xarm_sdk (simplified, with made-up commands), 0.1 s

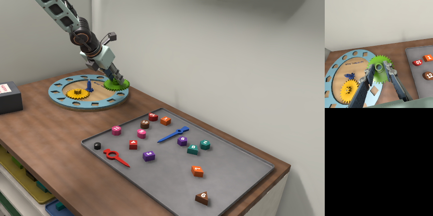R 734 85 128, 64 6 -76, 8 -100 -1, 33. Base. Camera -129 -754 639, 72 51 -46, 61 -79 8
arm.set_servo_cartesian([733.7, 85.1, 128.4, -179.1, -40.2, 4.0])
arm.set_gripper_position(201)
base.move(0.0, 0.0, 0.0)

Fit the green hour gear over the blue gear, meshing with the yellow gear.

arm.set_servo_cartesian([735.0, 138.7, 130.3, -178.9, -41.2, 6.9])
arm.set_gripper_position(0)
base.move(-0.1, 0.2, 0.0)
